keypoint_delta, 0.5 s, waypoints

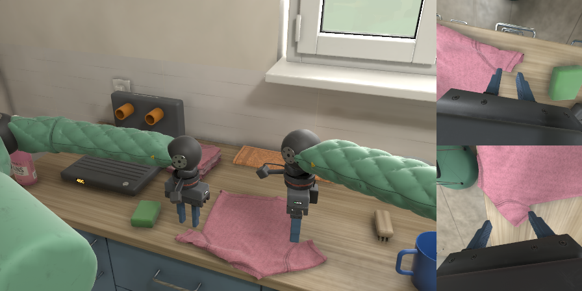R 172 630 767, 0 100 0, 17 0 99, 79. L -94 694 874, 0 100 0, -89 0 45, 31. Camera 744, -1 47 88, 100 2 0

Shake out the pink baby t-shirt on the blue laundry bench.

R504506499491501501507501498 L499535497501501499500500498
